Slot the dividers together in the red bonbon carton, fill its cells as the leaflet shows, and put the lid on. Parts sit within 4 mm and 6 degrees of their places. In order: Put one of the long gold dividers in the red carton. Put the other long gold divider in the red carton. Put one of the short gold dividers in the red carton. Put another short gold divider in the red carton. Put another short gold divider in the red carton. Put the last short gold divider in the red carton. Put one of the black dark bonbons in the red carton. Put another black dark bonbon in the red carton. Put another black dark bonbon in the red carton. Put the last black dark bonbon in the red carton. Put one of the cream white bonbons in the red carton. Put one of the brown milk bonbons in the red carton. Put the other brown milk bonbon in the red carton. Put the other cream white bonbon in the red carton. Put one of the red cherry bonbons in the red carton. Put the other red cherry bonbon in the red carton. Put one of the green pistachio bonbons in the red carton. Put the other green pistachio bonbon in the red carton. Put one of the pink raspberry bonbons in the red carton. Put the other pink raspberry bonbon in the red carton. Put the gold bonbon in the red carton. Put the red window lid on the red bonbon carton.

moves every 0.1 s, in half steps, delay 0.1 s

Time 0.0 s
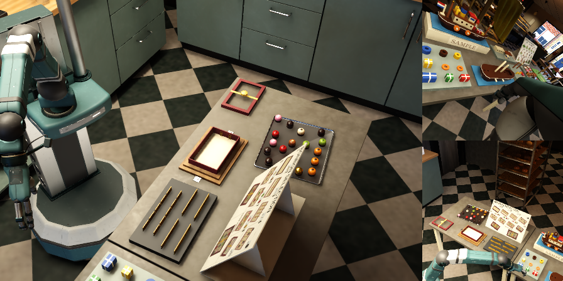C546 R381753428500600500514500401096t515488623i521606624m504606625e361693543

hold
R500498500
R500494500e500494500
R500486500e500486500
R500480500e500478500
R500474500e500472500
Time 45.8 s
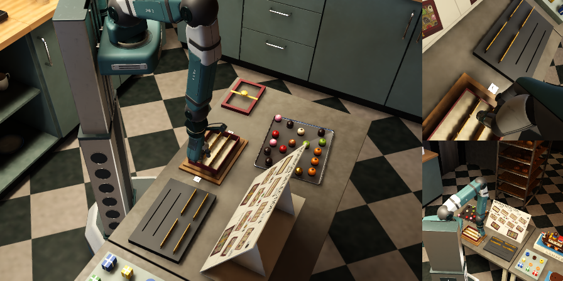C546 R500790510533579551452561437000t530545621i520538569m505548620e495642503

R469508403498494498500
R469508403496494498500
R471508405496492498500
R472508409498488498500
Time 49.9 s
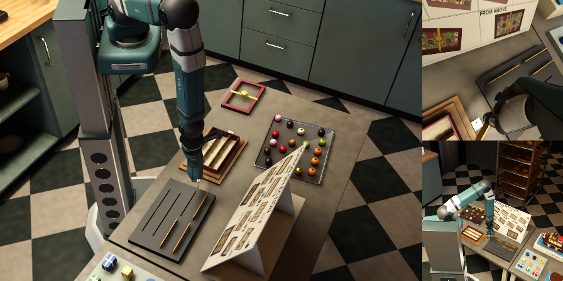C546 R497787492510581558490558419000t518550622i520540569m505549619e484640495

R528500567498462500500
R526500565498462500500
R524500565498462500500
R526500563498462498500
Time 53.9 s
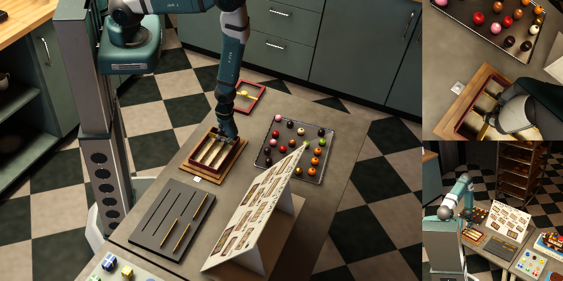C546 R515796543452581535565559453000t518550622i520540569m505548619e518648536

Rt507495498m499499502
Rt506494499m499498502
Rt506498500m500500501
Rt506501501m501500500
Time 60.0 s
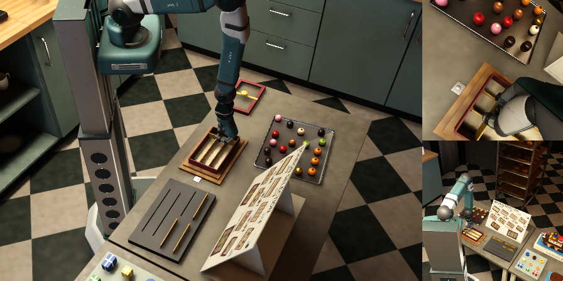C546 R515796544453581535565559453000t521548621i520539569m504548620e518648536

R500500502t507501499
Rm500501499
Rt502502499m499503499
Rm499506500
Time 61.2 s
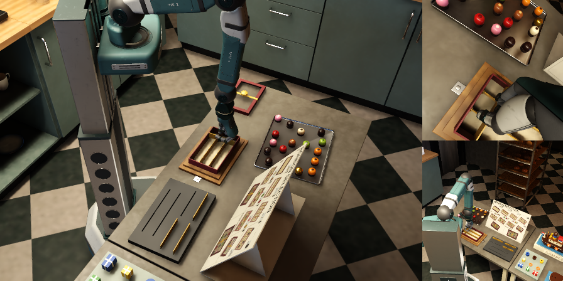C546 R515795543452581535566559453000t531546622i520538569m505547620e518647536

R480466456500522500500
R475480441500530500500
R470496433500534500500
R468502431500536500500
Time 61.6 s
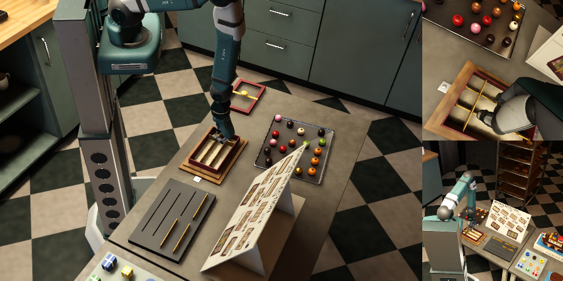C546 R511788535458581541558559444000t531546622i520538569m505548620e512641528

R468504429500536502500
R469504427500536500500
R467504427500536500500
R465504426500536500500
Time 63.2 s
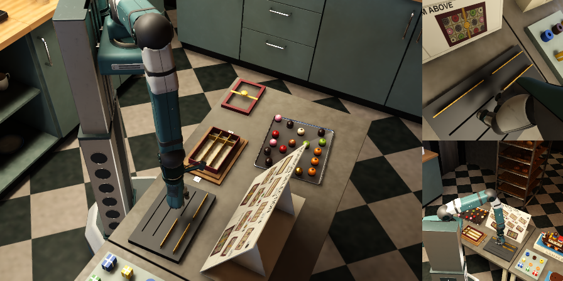C546 R483792467515580558480560423000t531546622i520538569m505548620e467649483

R460504412498526500500
R468504429500520500500
R478502452500512500500
R490500477498506500500
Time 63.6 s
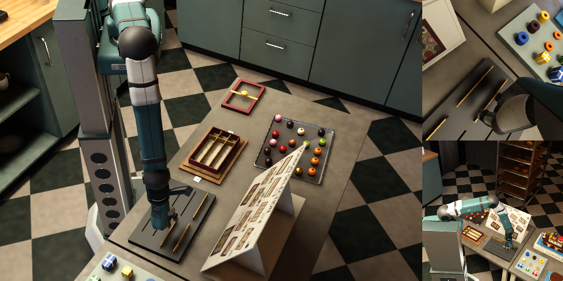C546 R475793447527580554464560429000t531546622i520538569m505548620e458655479

R499500492
R500500498
R500500500
R500502500
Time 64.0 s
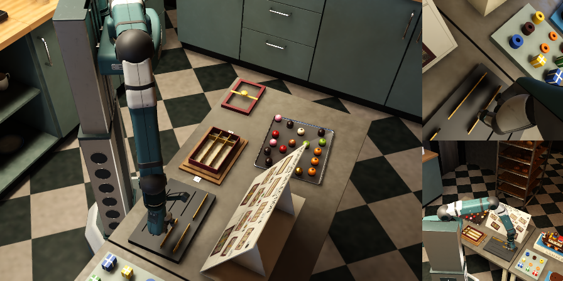C546 R473793442529580553462560430000t531546622i520538569m505548620e457656478

R504518498
R510534497500498500500
R512534497
R511524495
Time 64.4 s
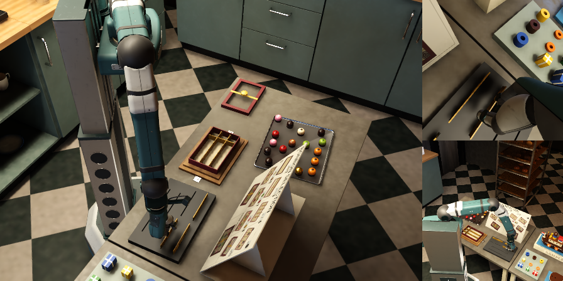C546 R474798442529580553462560430000t531546622i520538569m505548620e458660478

R506512497
hold
R500500500
hold
Rt488504499
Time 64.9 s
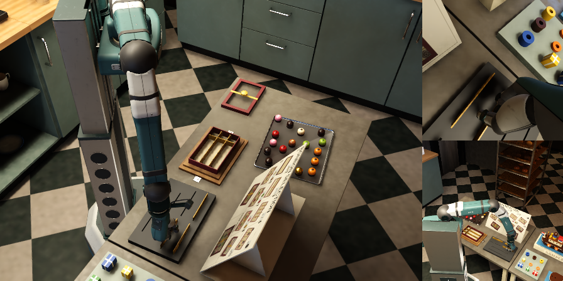C546 R475800441529580553462560429000t531546622i520538569m505548620e459663477

Rt487504499
hold
hold
Rt496505498
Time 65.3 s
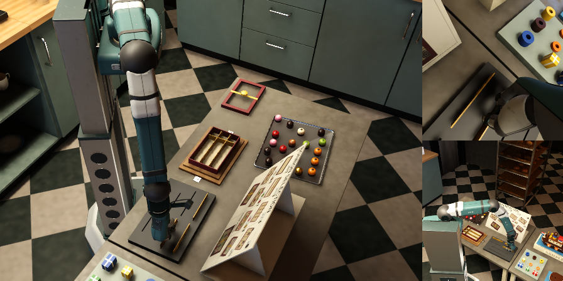C546 R475800441529580553462560429000t520548621i520538569m505548620e459663477

R498500500t495507496m500500499
Rt493509495
Rt493509495
Rt492509495m500499499
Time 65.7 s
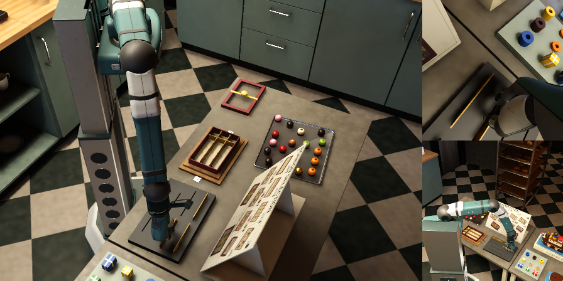C546 R475800441529580553462560429000t518550620i520538568m504549620e459663477

Rm500498499
hold
hold
R500486500
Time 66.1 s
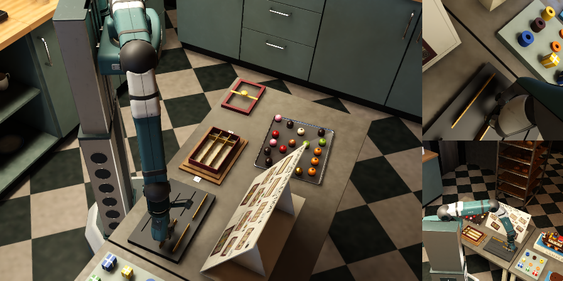C546 R475800441529580553462560429000t517550620i520539568m504549620e459663477

R500470502
R501444508500498500500
R506428519500494500500
R523448552500482500500t501500501m501498501
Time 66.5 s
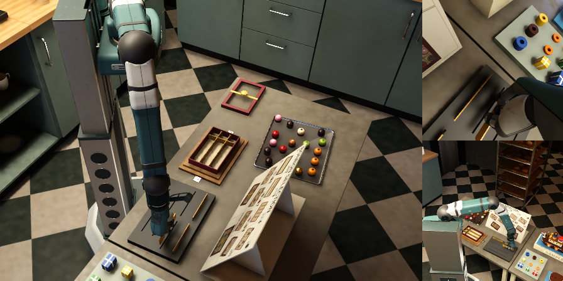C546 R476791442528580553463560429000t517551620i520539568m504549620e459657478

R538480588498470500500t502500501
R545496603498462500500t502501501m501497501
R544498605498462500500m500497499
R541498602498462500500t498504499m500498498
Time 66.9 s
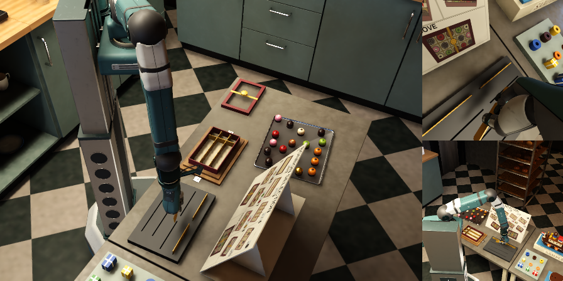C546 R482787458518581556477559422000t519548622i520539569m505548621e465645483

R539500598498462500500t496506497m499499497
R539500594498460500500
R540500592500460500500
R538500588500462500500
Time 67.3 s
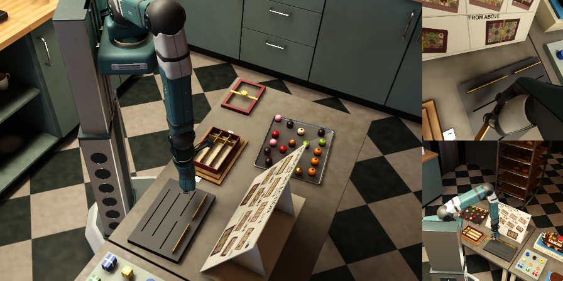C546 R490787482499582557504557418000t518549621i520539569m504547619e476641490

R536500584498462500500
R535500582498462500500
R533500579498462500500
R533500575498462500500
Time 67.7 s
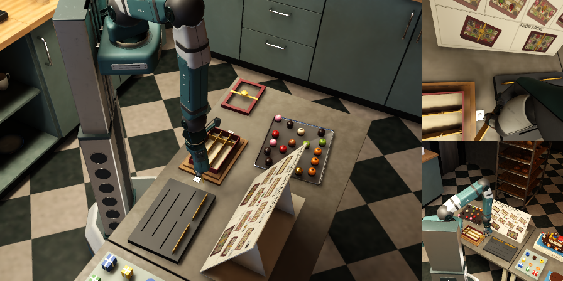C546 R496787498486583554525556421000t518550621i520539569m504547619e488639498

R531500575498462500500
R531500573498462500500
R530500571498462500500
R530500571498462500500
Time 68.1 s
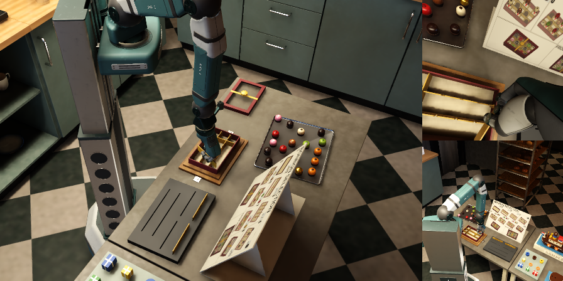C546 R502787513471584546547555431000t518550621i520539569m504547619e499639508

R530500571498462500500
R528498569498462498500
R526500565498464500500
R519508550500472500500
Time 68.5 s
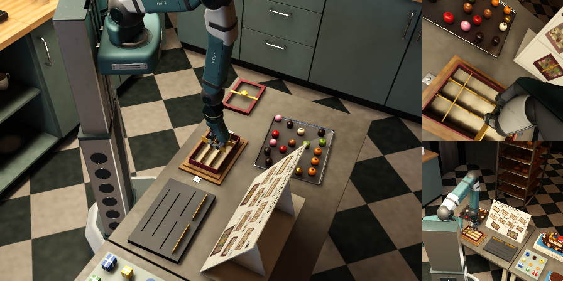C546 R508787530459585533567553449000t518550621i520539569m504547619e508639521

R513514531500482500500
R507510515
hold
R500500502500500498500
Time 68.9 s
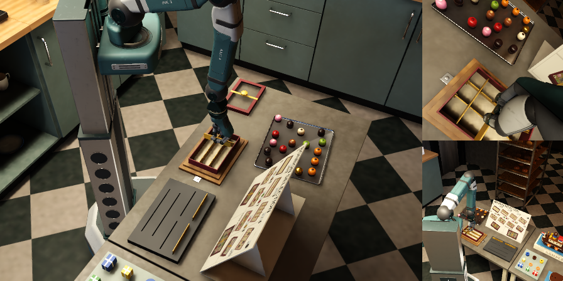C546 R510789535455585528573553457000t518550621i520539569m504547619e513641529

hold
hold
R502508502498500496500
R502514504497498490500
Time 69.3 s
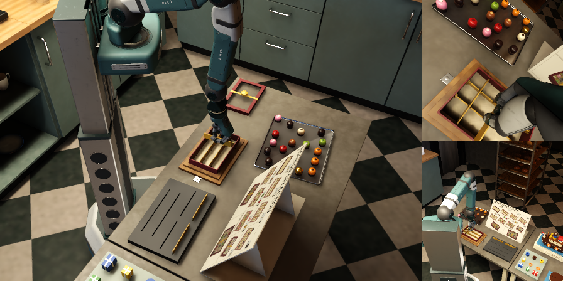C546 R510789535456585528573553457000t518550621i520539569m504547619e513641529

R502512504497498492500
R500508502
R498506502
R496506502
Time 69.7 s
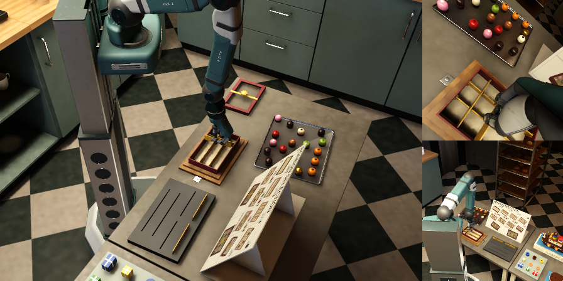C546 R511791536459588526576548456000t518550621i520539569m504547619e514644529

R498506502
R500506500
R500506500502500504500
R502508498503500508500
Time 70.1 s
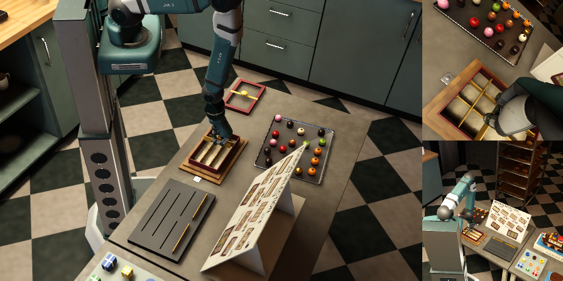C546 R510793536459587526576549456000t518550621i520539569m504547619e515645529

R502508498505500511500
R502510496503500508500
R502512496503500506500
R500512498
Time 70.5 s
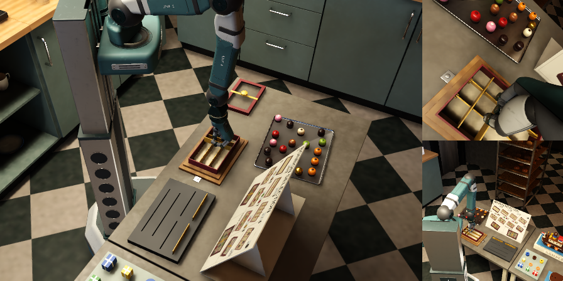C546 R511795536453584528572555458000t518550621i520539569m504547619e515647529

hold
R500502500500500500500
hold
hold
Rt506498500m501501501
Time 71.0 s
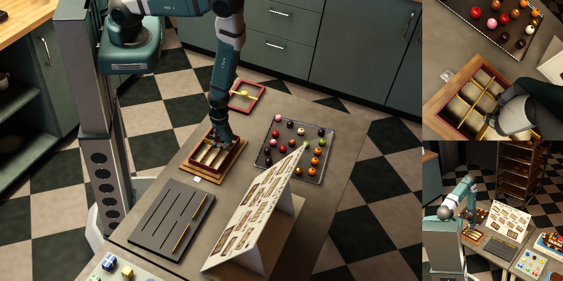C546 R510796536452583529572556458000t518550621i520539569m504547619e515648528

Rt509497501m501501502
Rm501502503
Rt507499500m501501501
Rt506501499m500500499
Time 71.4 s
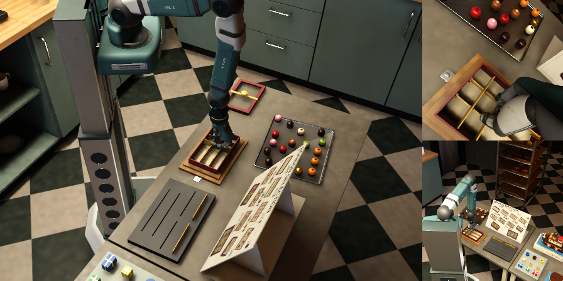C546 R510796536452583529572556458000t525546622i520538569m505549621e515648528

hold
R500500498m499499499
hold
hold
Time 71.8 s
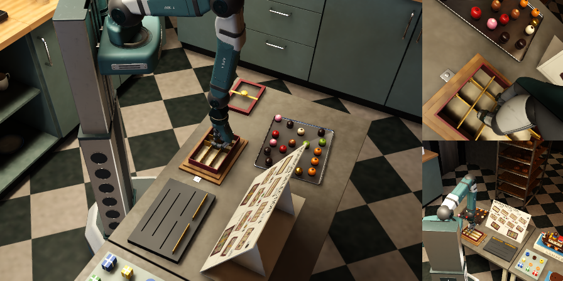C546 R511796535452583529572556458000t530547621i520538569m505549620e515648528

hold
R498486498500502500500
R497474494500504500500
R494464481500512500500
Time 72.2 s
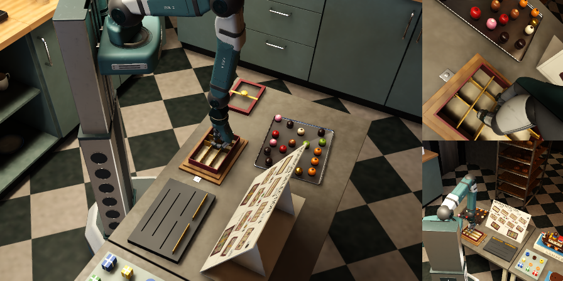C546 R510795535453583529571556458000t531547621i520538569m504548620e515647528

R493464469502522500500
R492478459502530500500
R490494453502534502500
R489502449502536500500
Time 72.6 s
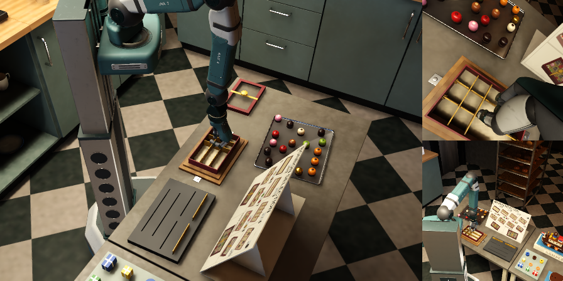C546 R509788530457583536564556448000t531547621i520538569m504548620e510641523

R489504449502536500500
R487504447502536500500
R487504447502536500500
R487504447502536500500
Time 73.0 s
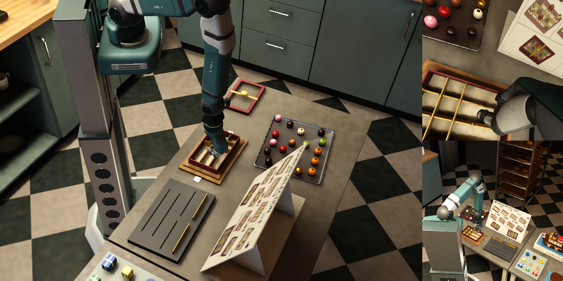C546 R507789519468582547548557433000t531547621i520538569m504548620e504641513

R487504447502536500500
R487504447500536500500
R487504445500536500500
R487504443500536500500
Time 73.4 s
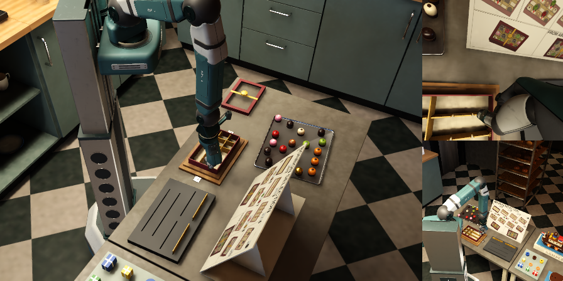C546 R505790508482581555527558423000t531547621i520538569m504548620e498643505

R485504442502536500500
R485504442502536500500
R485506444502536500500
R485506442500536500500
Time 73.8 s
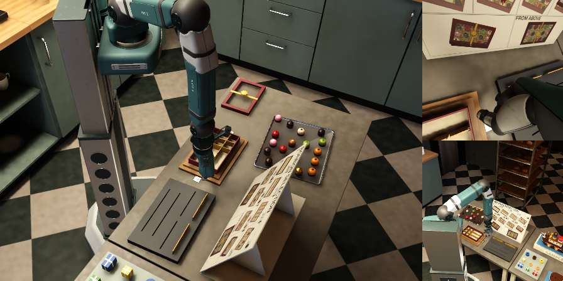C546 R503791495498581559505559419000t531547621i520538569m504548620e491644498

R485504440500536500500
R486504436500536500500
R486504436502536500500
R486504438502536500500
